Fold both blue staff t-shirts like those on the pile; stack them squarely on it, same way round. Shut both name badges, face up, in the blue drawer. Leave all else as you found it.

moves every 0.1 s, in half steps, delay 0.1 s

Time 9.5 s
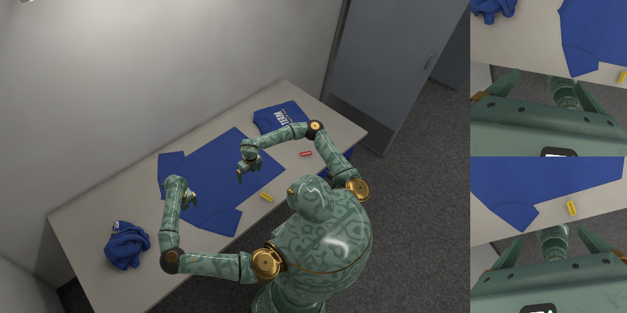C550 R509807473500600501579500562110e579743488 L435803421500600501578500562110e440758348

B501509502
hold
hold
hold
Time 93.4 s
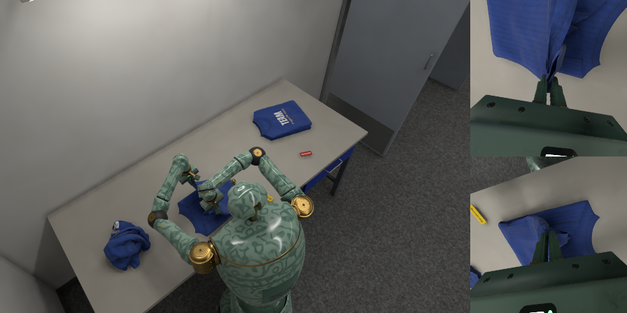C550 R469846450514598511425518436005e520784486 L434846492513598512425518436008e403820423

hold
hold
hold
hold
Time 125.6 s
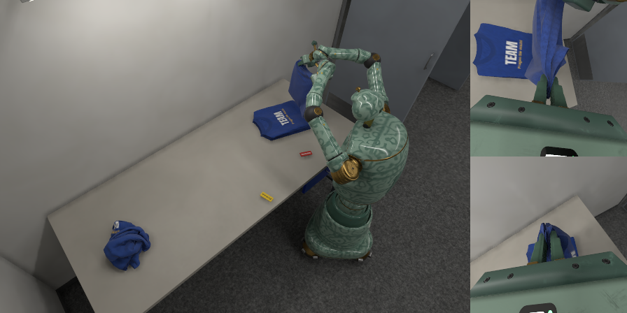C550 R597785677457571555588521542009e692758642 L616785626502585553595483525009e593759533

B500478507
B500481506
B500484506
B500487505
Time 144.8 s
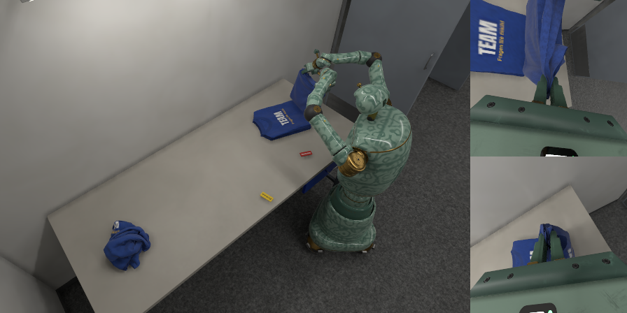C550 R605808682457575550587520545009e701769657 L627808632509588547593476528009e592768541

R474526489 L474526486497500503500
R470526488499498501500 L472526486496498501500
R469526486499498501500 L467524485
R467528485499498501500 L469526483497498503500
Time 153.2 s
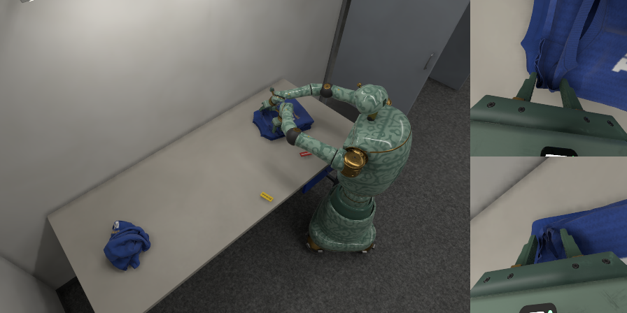C550 R541862656459583538586521546046e634800627 L560864605483598512591511541047e572795527

R489496489496496507500 L486500495
R486496486497494509500 L480500495
R486498486497494509500 L480498495
R486498486496494507500 L480500495
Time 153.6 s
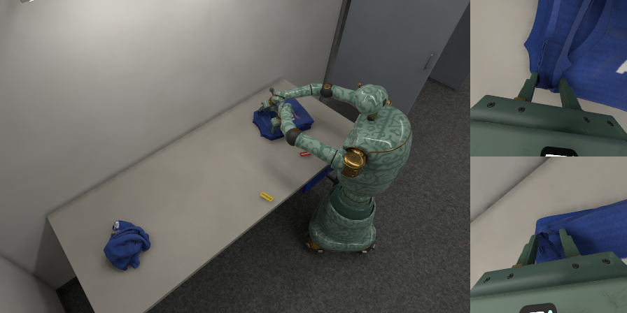C550 R539862653454581535583526548043e634801627 L557864604483598512591511541044e571796526

R486498486496494507500 L482500493
R484498485497494509500 L480500492
R486498486497496509497 L479500493501500501497
R486500486497496506500 L480500495
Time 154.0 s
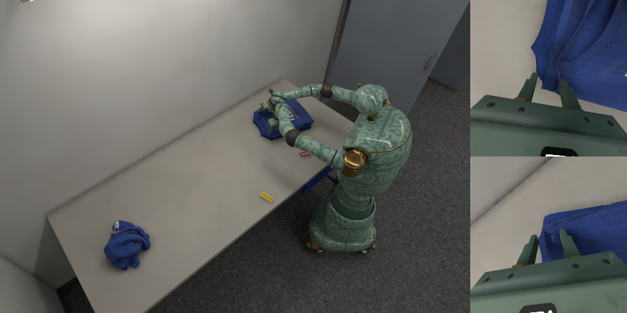C550 R535861651448580531580532551043e634802627 L553864603483598512591511541044e571796525

R483500486497494506500 L480500495
R483500486497494509500 L479502493
R484500487497494509497 L479502493500500500497
R486500489497494509500 L480500492
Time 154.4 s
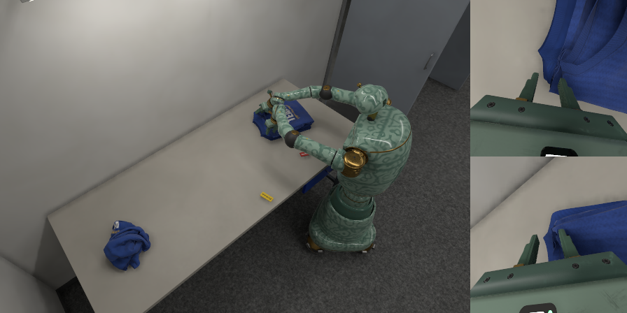C550 R532862648443577527576537553037e633804625 L548864601482598513591511541037e570797524

R484500487496494507500 L479500490
R483500486496494507500 L479502490
R481500488497494509500 L477502492
R479500485497494509500 L477502492
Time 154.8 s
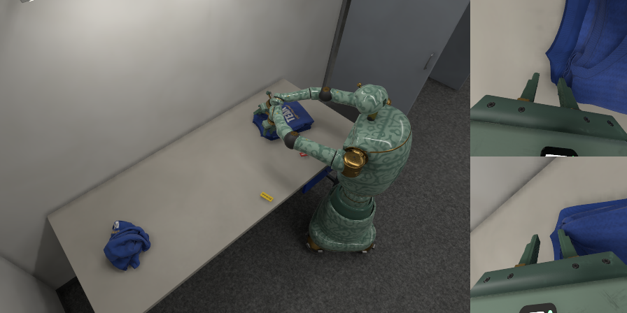C550 R528862645438575522571543556037e632806623 L543865600483598513591511541038e569799523

R479498485497494506497 L476502490500500500497
R477498483497494506500 L474502489
R477500483497496509500 L474502489
R483500486497496509500 L479500490
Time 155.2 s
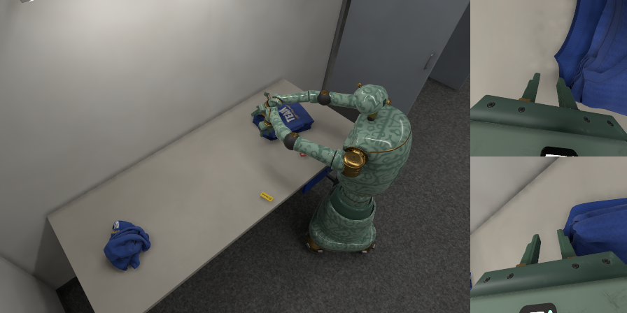C550 R523862642433572518567547558034e629809615 L537866598483598513591511541035e569800523

R489498492497496506500 L483498489
R496492493 L487494487
R503486491 L488486486
R508474491501500499500 L491474486
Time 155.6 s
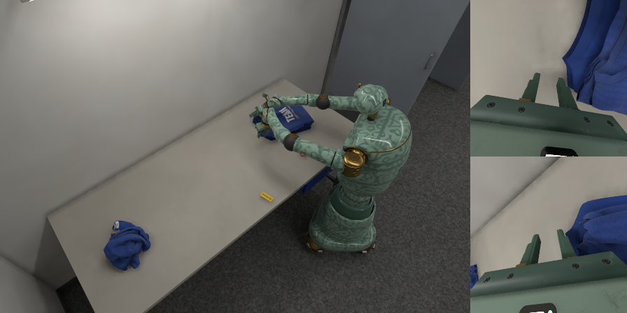C550 R521861640430570515564550558034e629809615 L534865595483598513591511541035e568799521

R514466488501502499500 L497464486
R517456483501502499500 L498454484e488466483
R518456484501502499500 L501454484
R513470490 L501470490
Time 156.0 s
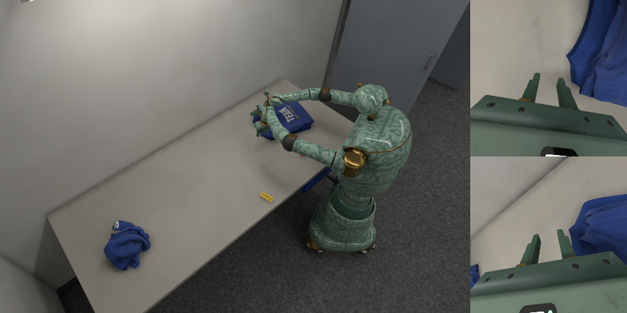C550 R523854637431571517565549558034e633801625 L533857592482598513591511541035e565793517

hold
hold
hold
hold
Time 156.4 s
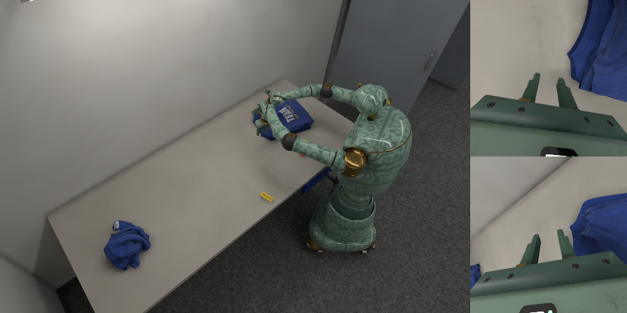C550 R524852636432571518565549558034e633800626 L533855592483598513591511541035e565793516

hold
R501498499
R501496499
hold
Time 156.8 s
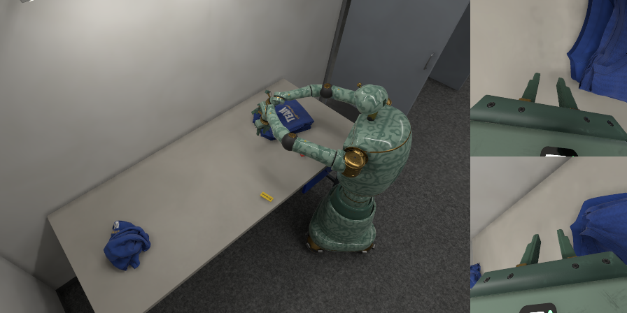C550 R524851636432571518565549558034e633800626 L533855592483598513591511541035e565793516

hold
hold
R525482497493506496500 L501484459500498500500
R554466494487512490503 L500472419500494500503
R566456492484516487500 L500464402500492500500
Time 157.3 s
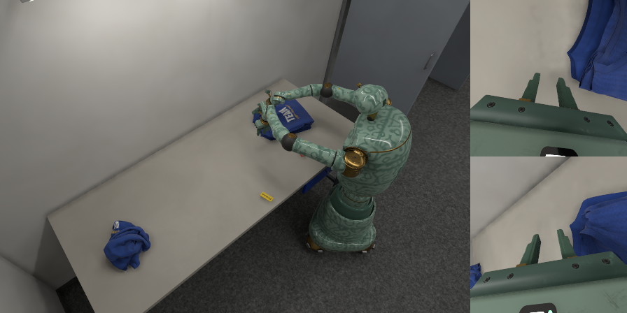C550 R528849636434573517568549554034e637796631 L532853586482598512590511542035e561790507

R568460493483516489503 L503468405501492499504
R569464498483516489500 L502472412500492497500
R571466499481516488500 L502472415499492499500
R572468500481516488500 L503472419499494499500
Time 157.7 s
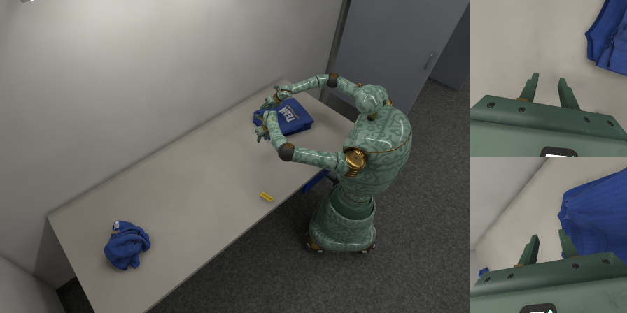C550 R542841635441580515577549540040e646787640 L533847567482598512588510547040e557784487

R574470502483516489504 L505472424500494497504
R574474505483518489500 L505474429500492497500
R574478505481518488500 L505476435499492499500
R575482506481516488500 L506478442499492499500
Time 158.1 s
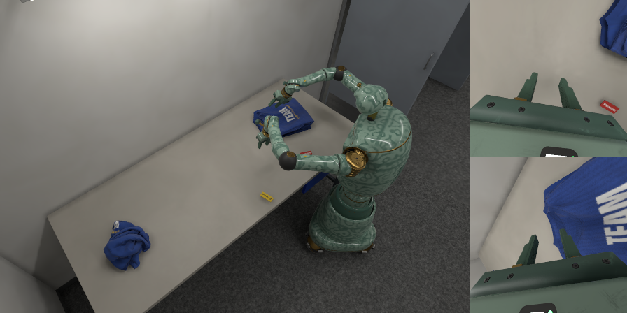C550 R557835635449585511585547523044e656781647 L533841551482598512585509552044e558781472

R576484507483516489500 L511482449500492500503e509486453
R578488509489516489500 L511482455500492500500e511484457
R579490510494514489503 L511482457501492499500
R581494512497514489500 L511484460500492497500
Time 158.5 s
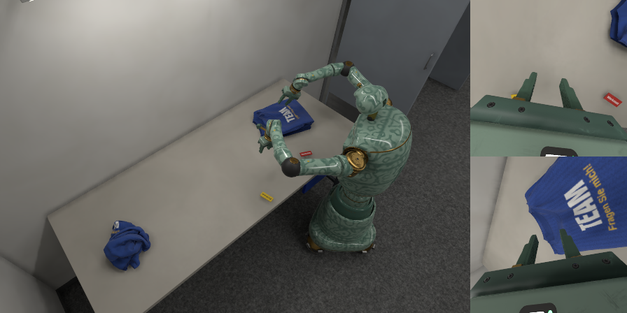C550 R573832637457590508590542508045e668778653 L535837541482598511582509557047e560779462

R582496513498514490500 L511486463500494497500
R584494517498514490500 L511486466501494499500
R585494519498514490500 L511484466500492500503
R588494519497512489500 L511486469500492500500
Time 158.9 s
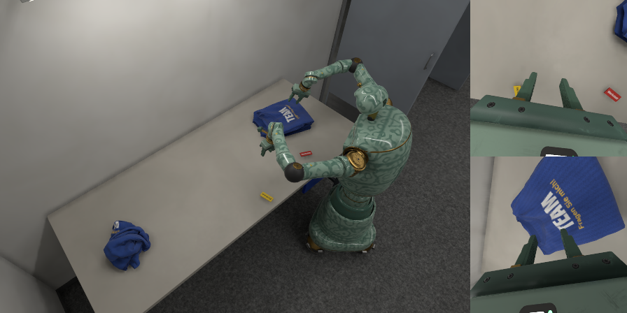C550 R591831640464593511593537498047e681776657 L537834533482598512579507561047e562778455

R589496523497514489503 L511488472501492499500
R589496523498514490500 L510488476501492499500
R591496524500514489500 L510490479501492499500
R594498527498514487500 L510492481500492500500
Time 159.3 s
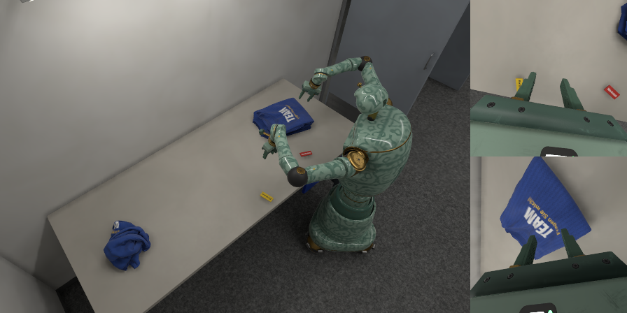C550 R610830645471595513595530489050e697776659 L539832527482598511575506566050e565778449

R588498527498514490500 L508494486500494500500
R555500518498508493500 L506496491
R520500505 L503498497
hold
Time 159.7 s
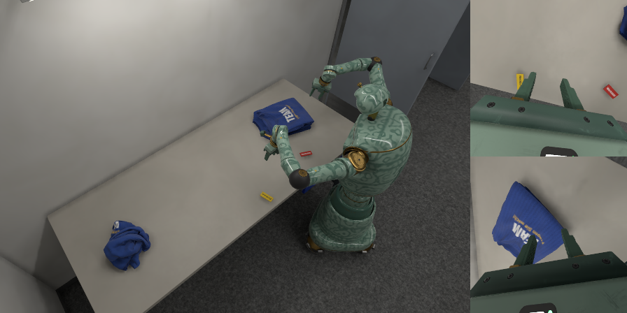C550 R624830649478597513595525482050e706778659 L541831524482598511573506568050e566778447

hold
L501498499500498500500
hold
R501500501
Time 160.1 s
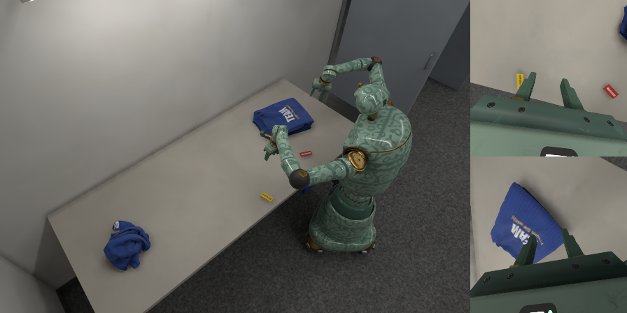C550 R624830649478597513595524481050e706778659 L541831524482598511572506569050e566777447

hold
hold
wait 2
B500503500
B501507499
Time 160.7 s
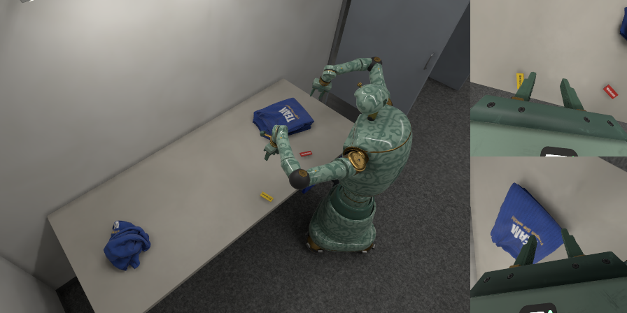C550 R624831649478597513595524481050e706778659 L541831524482598511572506569050e565777447

B502512498
L499500499 B503516498
B503519497
R501498499 B503522497
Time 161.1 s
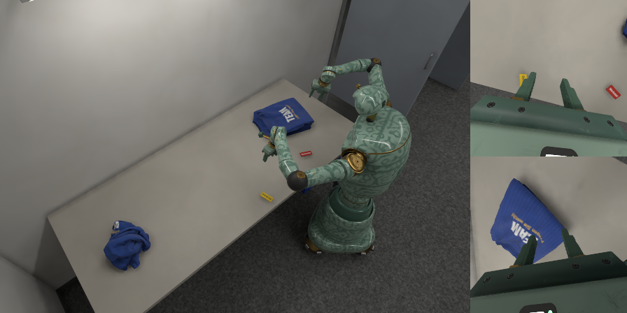C550 R621831645478597513595524481050e703778654 L537831521482598511573506569050e560777443

B504526496
B505530496
B505534495
B505537495
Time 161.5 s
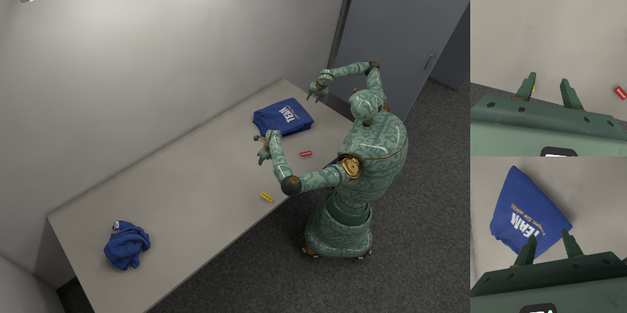C550 R615830637478597514595524480050e696778644 L529831513482598511573506568050e551777435

B506540494
B507544494
B508547493
B508550493
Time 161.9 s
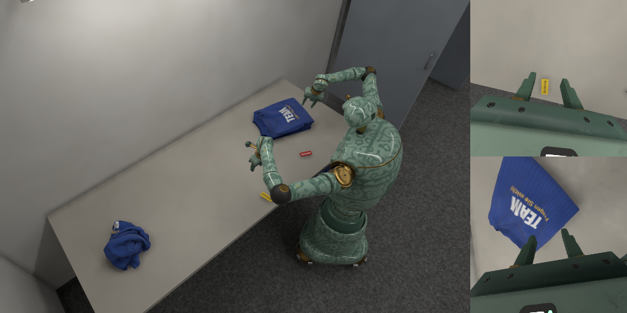C550 R605830624479597514595524478050e686778629 L517831502482598511575506566050e537777423

B508552493
B508555492
B509557492
B510560492
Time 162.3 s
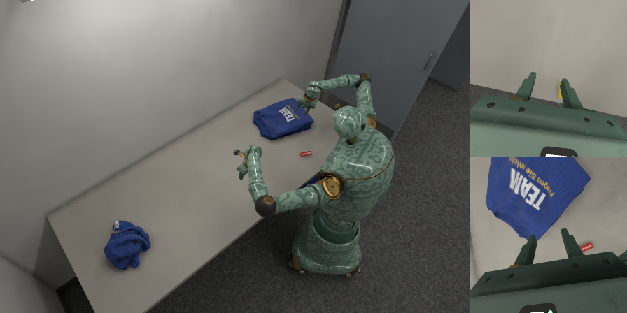C550 R592830609479597515594524476050e673778611 L502831489482598512576506565050e519777408

B510562491
B510564490
B510566491
B511568491
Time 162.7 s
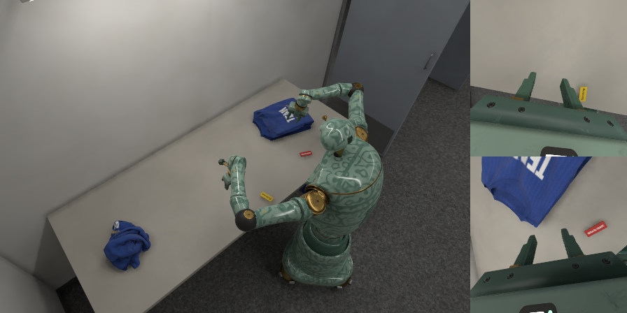C550 R576830590479597515593524473050e657778590 L482831473483598512578506562050e498777392

B511569490
B511570490
B511572490
B512572490
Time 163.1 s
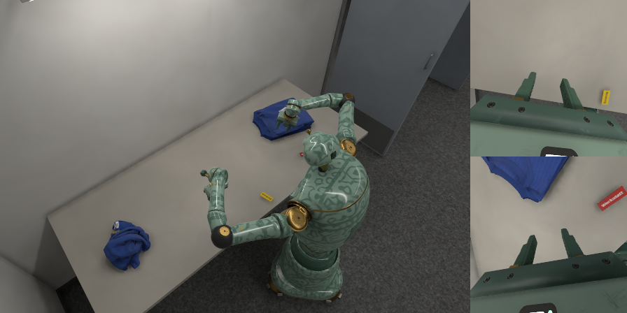C550 R558830570480597516593524471050e639778567 L461831456483598513580506560050e473777374

B512573489
B512573489
B511573490
B511573490
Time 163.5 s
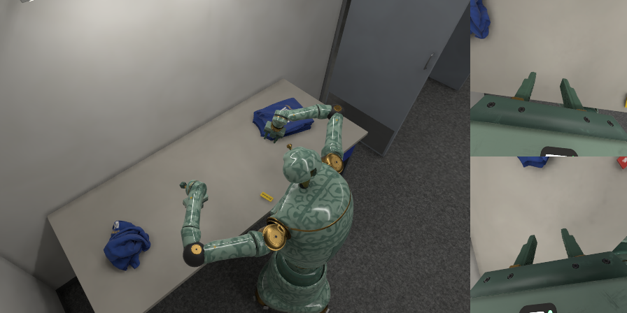C550 R538830550480597516592524468050e619778545 L437831439484598513582506558050e448777357

B512574490
B512573490
B512573490
B511572489
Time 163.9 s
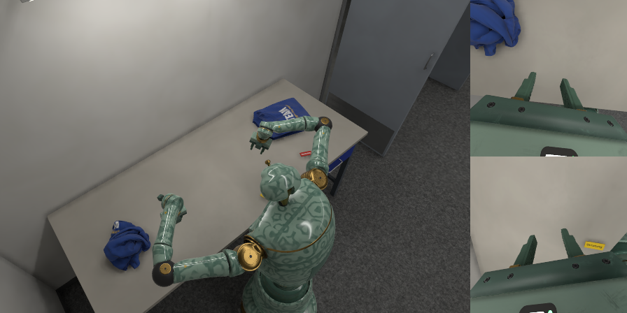C550 R518830530481597517591524465050e598778522 L414831422484598514583506555050e421777340

B511570490
B511569490
B511569490
B510567490
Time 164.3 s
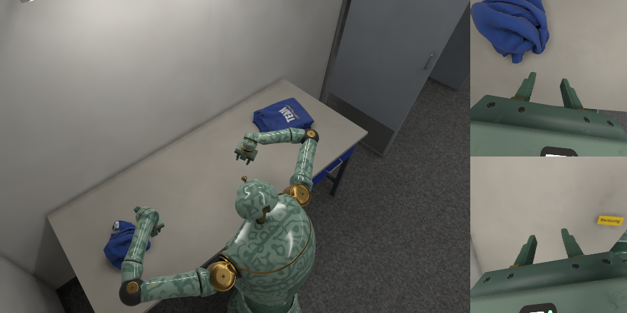C550 R498830512481597518589524462050e578778502 L391831407485598514585506552050e396777325

B510565491
B510562492
B510561492
B509558492
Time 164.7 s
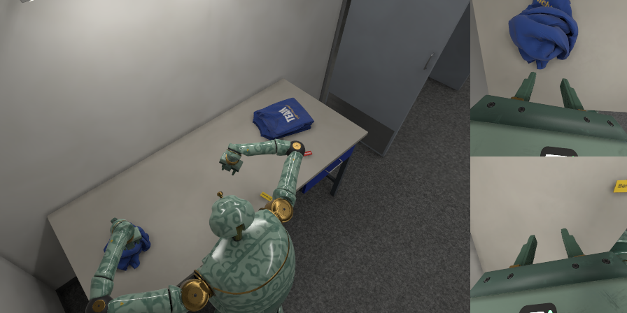C550 R479830496482597518588524460050e559778484 L369831394485598515586506550050e372777312

B509556492
B508553492
B508551492
B507548493
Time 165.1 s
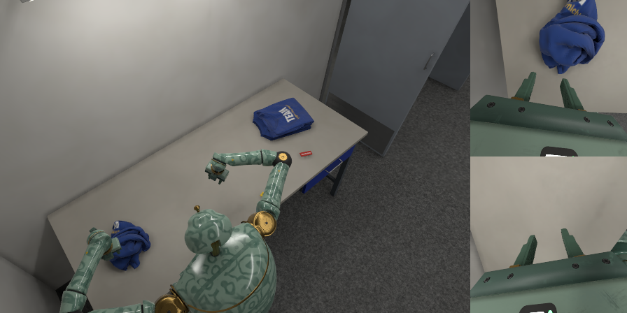C550 R463830482482597519587524458050e543778469 L350831383485598515588506548050e352777301

B507544494
B507541494
B506538495
B505535495
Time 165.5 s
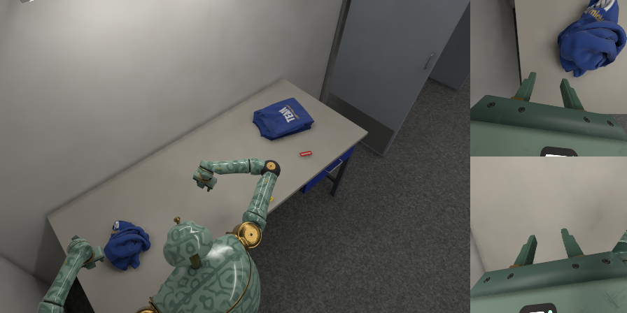C550 R450830472483597519586524456050e530778457 L335831375486598515588506546050e336777293

B505531496
B504527496
B503524497
B503520497
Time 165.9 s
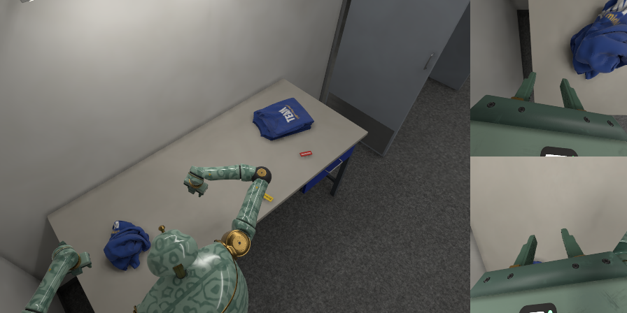C550 R440830465483597519586524455050e521778450 L324831369486598516589506545050e325777288

B503516498
B502513498
B501509499
B501505499
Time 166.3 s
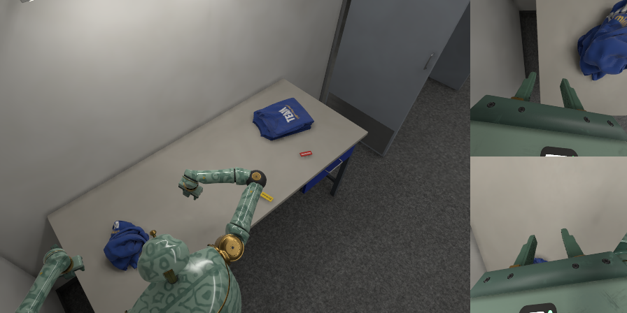C550 R435830462483597519586524454050e517778446 L319831367486598516589506545050e320777286

hold
hold
hold
hold
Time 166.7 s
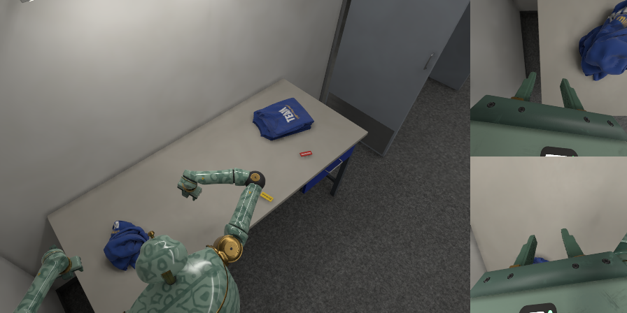C550 R435830461483597519586524454050e517778446 L318831366486598516589506545050e320777286

E502500
E517500
E545499
E574497
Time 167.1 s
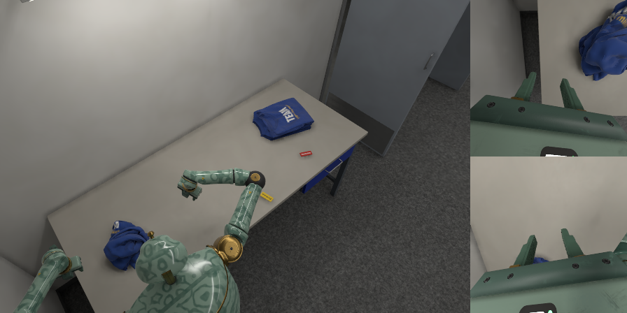C550 R435830461483597519586524454050e517778446 L318831366486598516589506545050e320777286

E590496
E584497
E558498
hold
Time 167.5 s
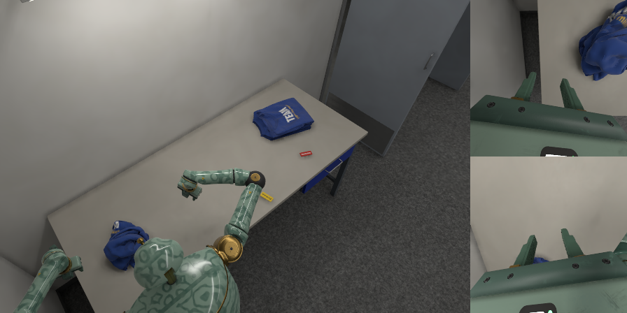C550 R435830461483597519586524454050e517778446 L318831366486598516589506545050e320777286

hold
hold
hold
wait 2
L539512506500498500504
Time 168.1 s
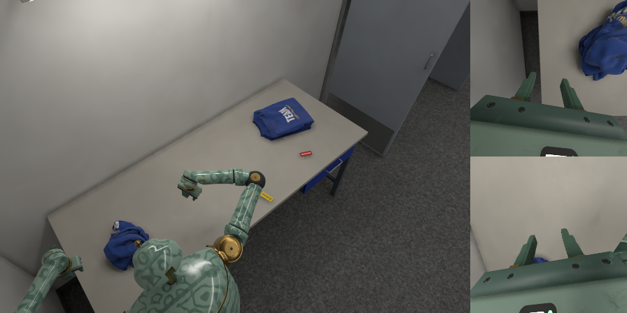C550 R435830461483597519586524454050e517778446 L318831366486598516589506545050e320777286

L577524512502494499507
L591530515502494499500
L585532514500494497503
L579534516500494497500
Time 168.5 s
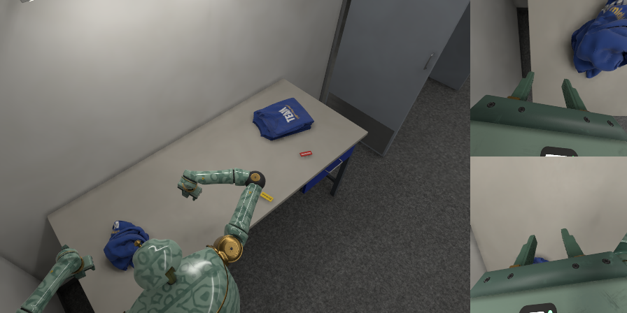C550 R435830461483597519586524454050e517778446 L334836369486598516588505548060e319776293

L574534519500494497503
L566536525503494498500
L559538528503492498500
L554538532500492497500
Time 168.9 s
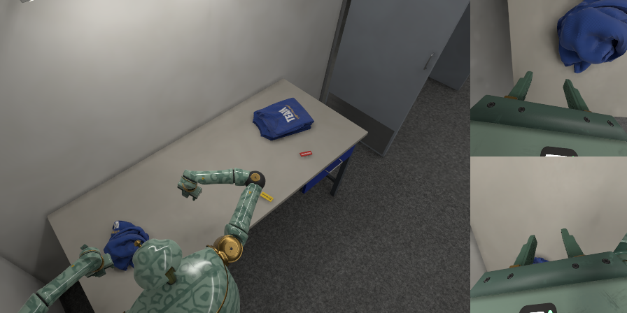C550 R435830461483597519586524454050e517778446 L349844374486598516585503552063e320776306

L552540536499492496503
L550542540500492497500
L549546538500492497500
L546546535500492497500
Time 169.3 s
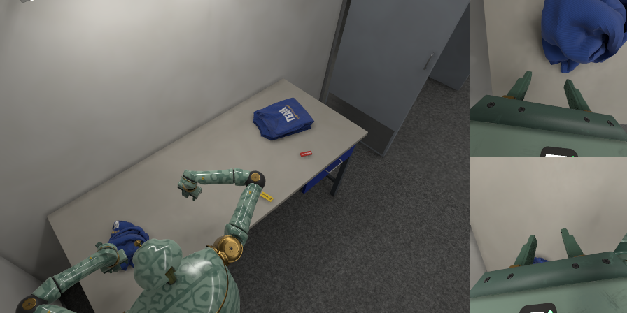C550 R435830461483597519586524454050e517778446 L360853382487598514582502558066e323779323

L540546530500492497503
L530546523500490497500
L519544516500492497500
L510542507500496497500
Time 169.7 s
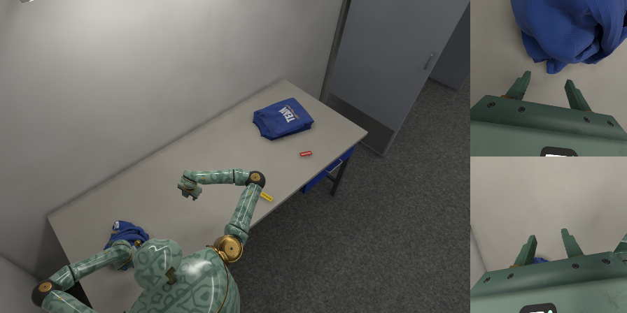C550 R435830461483597519586524454050e517778446 L368864388488598513577501563069e327785333

L502540503
L498538504
L496538505
L496536505
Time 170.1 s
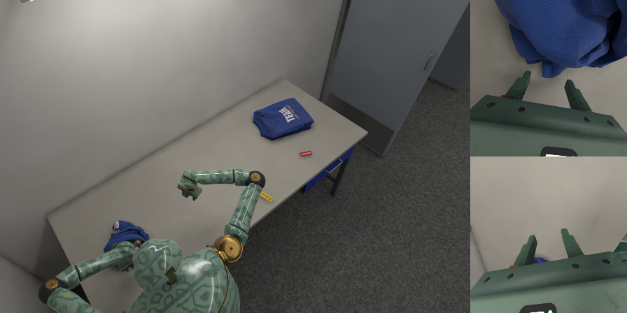C550 R435830461483597519586524454050e517778446 L368873390489599513577500564069e327792335

L496532505
L495520504
hold
hold
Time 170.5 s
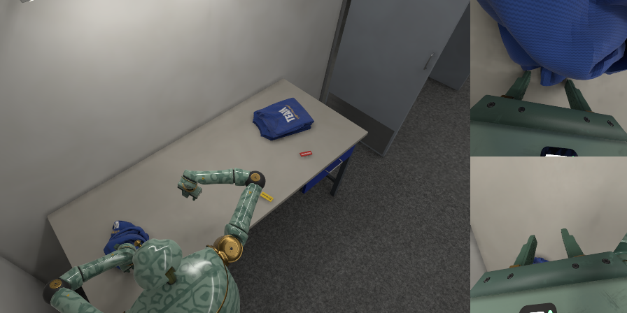C550 R435830461483597519586524454050e517778446 L367879391489599513577500564069e327795335

hold
hold
hold
L499498498
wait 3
